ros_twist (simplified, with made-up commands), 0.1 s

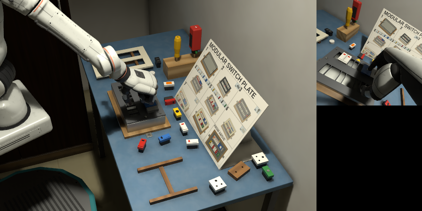R 496 -243 108, 1 15 -99, 95 -32 -4, 39, tips 21 25 177, 21 108 179, 9 62 105, -14 57 94, -30 55 84. Base. Camera -160 -1231 1155, 45 59 -67, 79 -61 -1

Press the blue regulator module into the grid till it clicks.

twist: {linear: {x: 0.007, y: 0.002, z: 0.091}, angular: {x: 0.00, y: 0.00, z: 0.00}}
gripper: {position: 0.040}
thumb: {thumb_x: 0.000, thumb_y: 0.000, thumb_z: 0.000}
index: {index_x: 0.000, index_y: 0.000, index_z: 0.000}
middle: {middle_x: 0.000, middle_y: 0.000, middle_z: 0.000}
ring: {ring_x: 0.000, ring_y: 0.000, ring_z: 0.000}
little: {little_x: 0.000, little_y: 0.000, little_z: 0.000}
cmd_vel: {linear: {x: 0.000, y: 0.000}, angular: {z: 0.00}}
